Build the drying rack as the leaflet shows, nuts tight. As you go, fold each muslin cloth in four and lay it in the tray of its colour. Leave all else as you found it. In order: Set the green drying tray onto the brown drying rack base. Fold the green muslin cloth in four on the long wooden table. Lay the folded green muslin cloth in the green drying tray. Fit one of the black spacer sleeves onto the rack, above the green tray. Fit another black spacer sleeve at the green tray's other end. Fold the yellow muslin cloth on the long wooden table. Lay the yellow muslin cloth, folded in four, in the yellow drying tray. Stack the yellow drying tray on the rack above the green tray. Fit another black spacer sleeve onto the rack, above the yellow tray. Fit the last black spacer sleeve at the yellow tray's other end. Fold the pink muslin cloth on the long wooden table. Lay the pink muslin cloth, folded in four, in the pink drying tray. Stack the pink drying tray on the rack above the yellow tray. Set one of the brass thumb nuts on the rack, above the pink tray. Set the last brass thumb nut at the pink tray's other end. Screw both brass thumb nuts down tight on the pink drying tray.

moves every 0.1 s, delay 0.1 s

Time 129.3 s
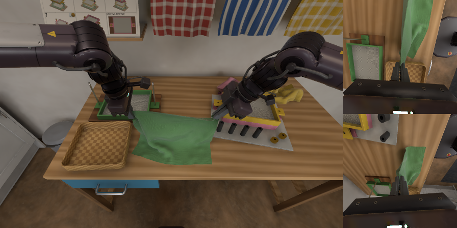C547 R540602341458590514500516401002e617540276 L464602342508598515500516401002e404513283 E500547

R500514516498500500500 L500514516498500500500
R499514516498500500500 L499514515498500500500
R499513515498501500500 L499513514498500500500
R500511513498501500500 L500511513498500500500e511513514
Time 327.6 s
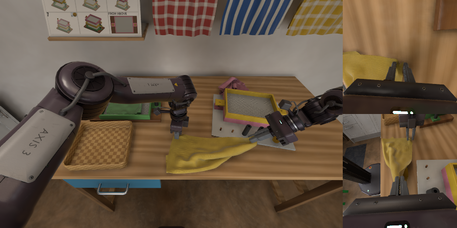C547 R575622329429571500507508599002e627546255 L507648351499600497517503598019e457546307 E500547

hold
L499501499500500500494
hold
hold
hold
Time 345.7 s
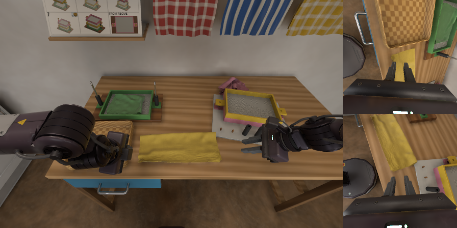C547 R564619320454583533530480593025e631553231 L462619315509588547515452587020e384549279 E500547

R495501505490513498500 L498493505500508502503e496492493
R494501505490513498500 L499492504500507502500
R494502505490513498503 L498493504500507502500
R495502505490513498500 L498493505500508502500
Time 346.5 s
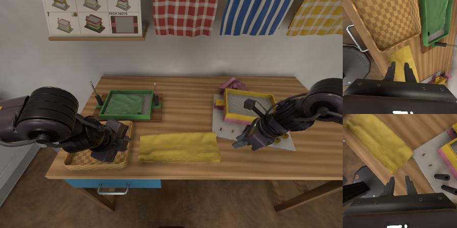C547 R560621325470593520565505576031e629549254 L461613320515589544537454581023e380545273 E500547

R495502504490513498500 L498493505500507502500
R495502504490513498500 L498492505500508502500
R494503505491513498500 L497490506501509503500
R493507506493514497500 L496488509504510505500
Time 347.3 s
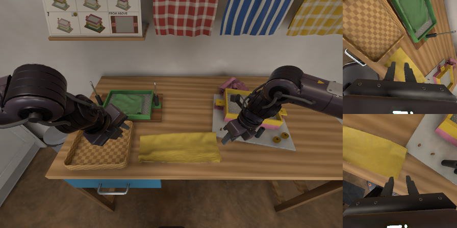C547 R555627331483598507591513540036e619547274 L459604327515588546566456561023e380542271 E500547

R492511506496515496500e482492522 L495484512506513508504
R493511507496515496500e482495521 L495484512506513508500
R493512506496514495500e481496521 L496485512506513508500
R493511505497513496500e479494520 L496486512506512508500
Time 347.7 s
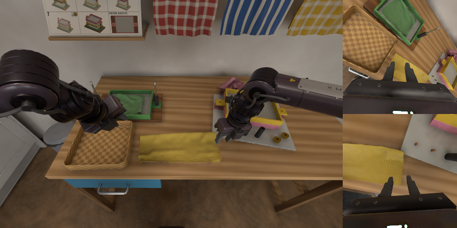C547 R552632334491599504598509518036e612545283 L457597333514585551582461543027e380541270 E500547

R494509505497512496500e480493518 L497486510506511507500
R496507504497509497500e484497514 L498489507504509505500
R496505502498506498500 L498492505503506504500
R498503500500504499500 L499495502502503502500
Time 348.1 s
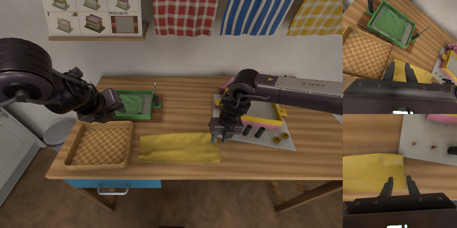C547 R549636336496600500600504503036e605543290 L456593337515583554590466528027e380539269 E500547

hold
R501499499
hold
hold
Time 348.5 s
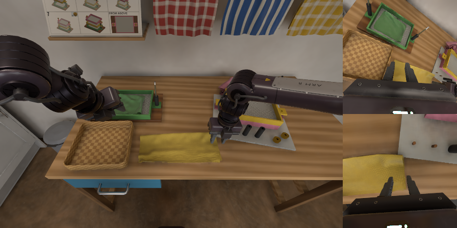C547 R549637336497600500600503500036e604543291 L455592338515582555591467525027e379539269 E500547

hold
R500508498500499500500
R501516496
R501519495500499500500
R501517496
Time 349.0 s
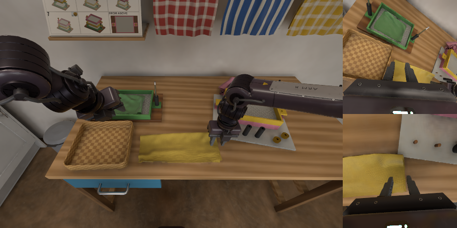C547 R549641336497600500600503501036e604545291 L455592338515582555591467525027e379539269 E500547

R501510497
hold
hold
R500500499
R500501500
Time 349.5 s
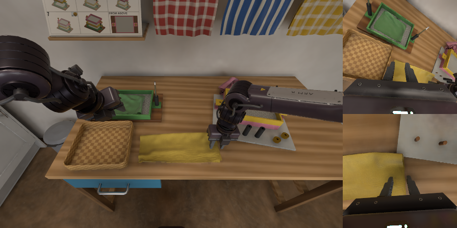C547 R549645335497600500600503501036e604547292 L455592338515582555591467525027e379539269 E500547

R500503500
R500503499
R500503499
R500503499
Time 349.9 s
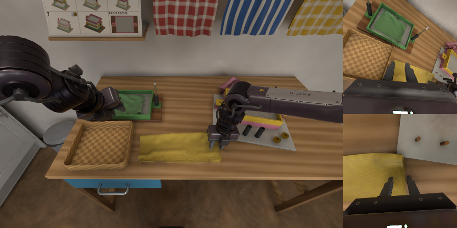C547 R549647335497600500600503501036e603548292 L455592338515582555591467525027e379539269 E500547

R500503499
hold
hold
R501501499
hold
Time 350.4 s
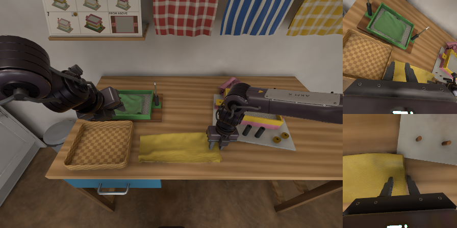C547 R549648335497600500600503501036e603548292 L455592338515582555591467525027e379539269 E500547

R501501499500500500503
R501501499500500500503
R501501499500500500503
R501501499500500500503
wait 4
R501502499500500500494
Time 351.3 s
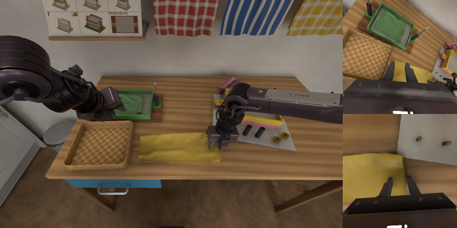C547 R549648335497600500600503501038e603548292 L455592338515582555591467525027e380539269 E500547

hold
R501501498500500500497
hold
hold
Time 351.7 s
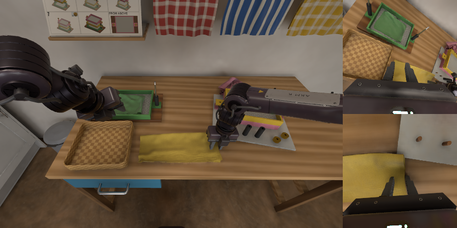C547 R549648335497600500600503502030e603548292 L455592338515582555591467525027e380539269 E500547

R501501499500500500496
hold
hold
R501502499500500499493
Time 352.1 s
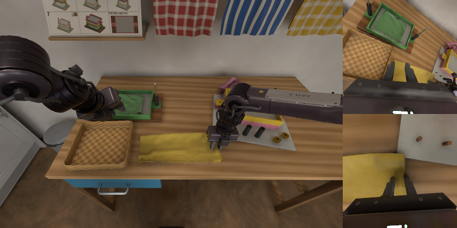C547 R549648335496600500600504502026e604548292 L455592338515582555591467525027e380539269 E500547

hold
hold
hold
R502502498500500500493
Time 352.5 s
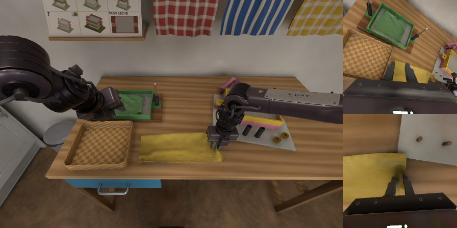C547 R549648336497600500600503502019e603548292 L455592338515582555591467525027e380539269 E500547

hold
hold
hold
R501502498500500499494
R501502498500500499494
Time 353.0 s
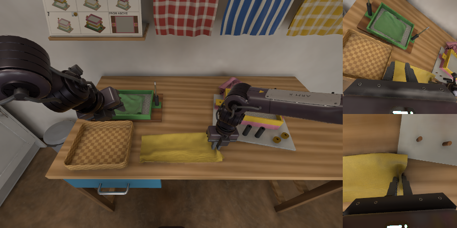C547 R549648335496600500600504502013e604548292 L455592338515582555591467525027e380539269 E500547

hold
R502502498499500500500
hold
hold
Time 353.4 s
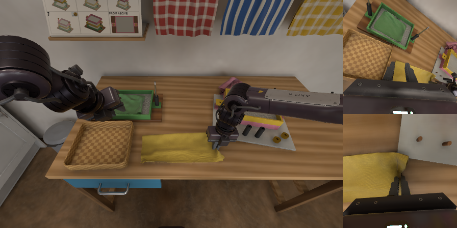C547 R549648335497600500600503502006e603548292 L455592338515582555591467525027e380539269 E500547

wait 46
R499496499
R496489499500501500500
R492480500500501500490
R490474500500501500500
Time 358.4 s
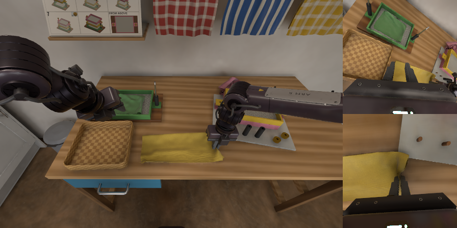C547 R548646335497600500600503501006e603547292 L455592338515582555591467525027e379539269 E500547

R488470500e492483504
R488468501500501500500e489475504
R489467502501501500500e489473502
R490467502501501500500e488473501
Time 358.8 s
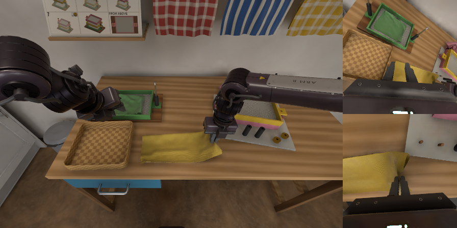C547 R544635336497600500600503500005e601540293 L455592338515582555591467525027e379539269 E500547

R490467503501502500500e489478501
R490467503501502500500e488477500
R490467503501502500500e488475498 L501500499
R490466503e486473497
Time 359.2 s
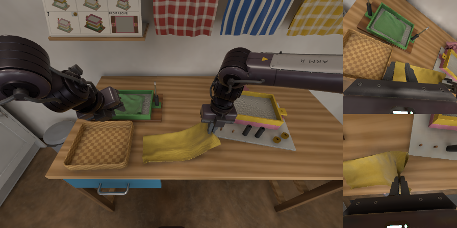C547 R539621337497600502600503498004e597529292 L455592338515582555591467525027e380539269 E500547

R491467502501501500500e487474495
R492467503501502500500e488478495
R495467503501502500500e489478493
R499466504502502500500e490478491
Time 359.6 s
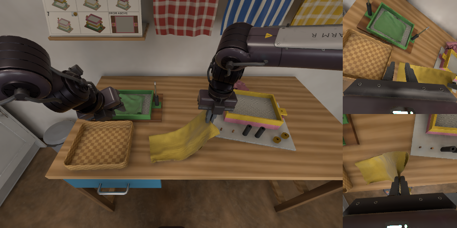C547 R534604339497600503600503495004e592517290 L456592338515582555591467525027e380539269 E500547

R504466505502503499500e492479490
R507466504502503499500e492478488
R509466505502503499500e492480488
R509466505501503499500e492484490
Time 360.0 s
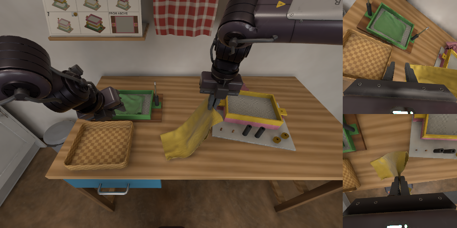C547 R535590342498600506600503491004e589507284 L456592338515582555591467525027e380539269 E500547

R508467504501503499500e489482488
R507467504502503499500e488481487
R508466504502503499500e489485489
R510466505502503500500e487485488
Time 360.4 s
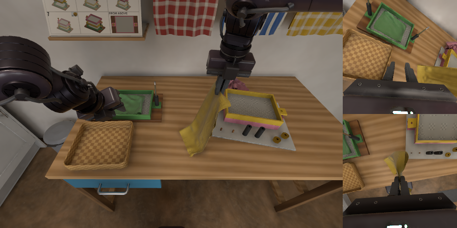C547 R538575344499600509599502487004e586499278 L456592338515582555591467525027e380539269 E500547

R512468504502503500500e486484486
R515468504e488486489
R516469503501502500500e490490492
R517470504502503500500
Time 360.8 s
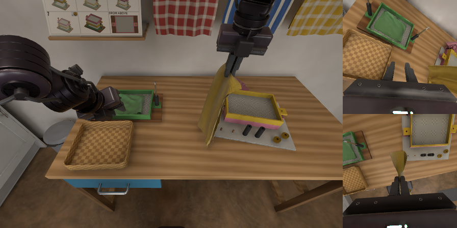C547 R543562346500599511599502483004e581492272 L456592338515582555591467525027e380539269 E500547

R516473503502503500500
R514475502501502500500e484490492
R511480502501502500500e483490493
R508485501
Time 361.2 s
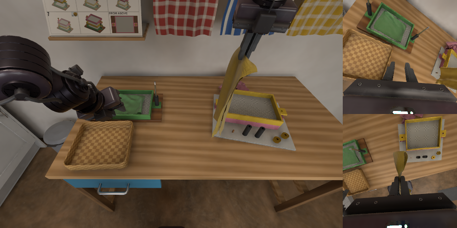C547 R549549348500599513598503480004e577488268 L456592338515582555591467525027e380539269 E500547

R505492500
hold
hold
hold
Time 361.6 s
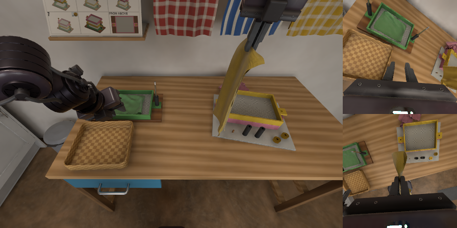C547 R552544349500599514598503478004e575487266 L456592338515582555591467525027e380539269 E500547

hold
hold
R501500498
R502501497
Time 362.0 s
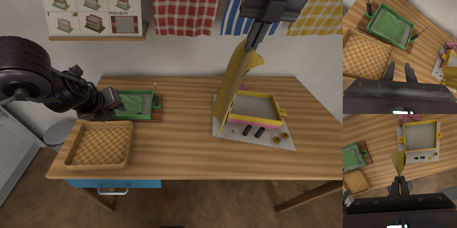C547 R552544349500599514598503478004e575487266 L456592338515582555591467525027e380539269 E500547

hold
hold
hold
hold
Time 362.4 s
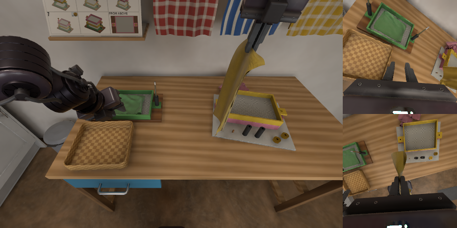C547 R552545349500599514598503478004e575487266 L456592338515582555591467525027e380539269 E500547

hold
hold
hold
hold
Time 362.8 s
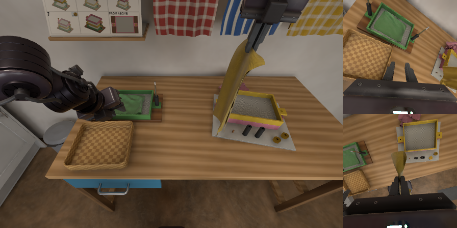C547 R552545349500599514598503478004e575487266 L456592338515582555591467525027e380539269 E500547

hold
hold
hold
hold
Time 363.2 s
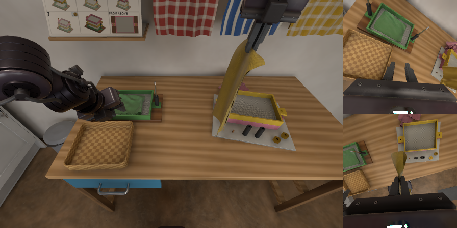C547 R552545349500599514598503478004e575487266 L456592338515582555591467525027e380539269 E500547

hold
B502496500
B505488500
B510478500
B514468500
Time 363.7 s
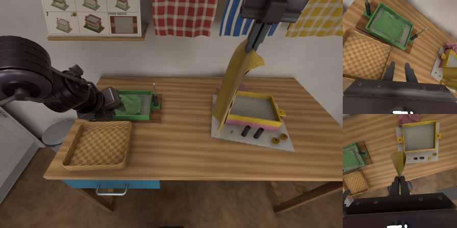C547 R553544349501599514598502478004e576487266 L456592338515582555591467525027e380539269 E500547

R506501501 B518459500
B521452500
B523447500
B525444500
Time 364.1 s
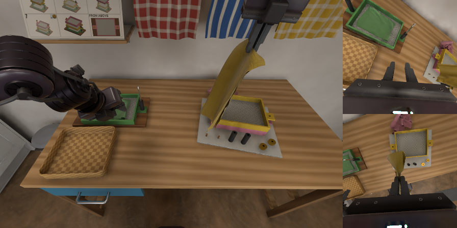C547 R553545349500599514598503478004e573487265 L456592338515582555591467525027e377539269 E500547

B526441500
B527440500
B526441500
B525443499
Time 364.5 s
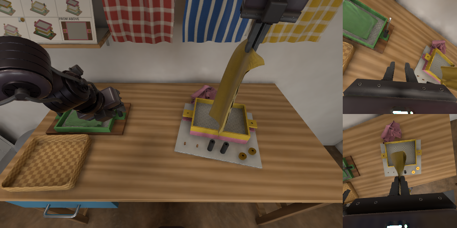C547 R552545349500599514598503478004e572487265 L456592338515582555591467525027e376539268 E500547

B523447499
B521453500
B518461500
B514469500
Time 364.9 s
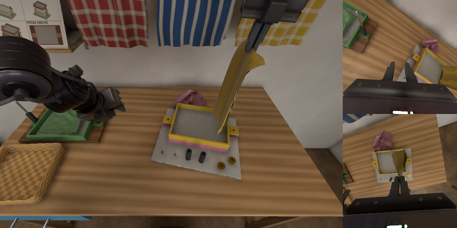C547 R552545349500599514598503478004e574487265 L455592338514582555591468525027e379539269 E500547

B510478500
B505487500
hold
hold
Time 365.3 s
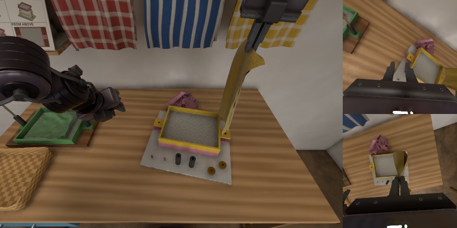C547 R552545348500599514598503478004e574487265 L455592338514582555591468525027e378539268 E500547

hold
hold
hold
hold
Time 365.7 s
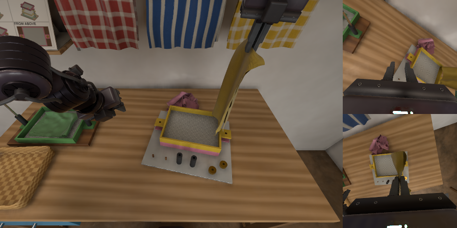C547 R553544349500599514598503478004e576487266 L456592338515582555591467525027e380539269 E500547

hold
hold
hold
hold
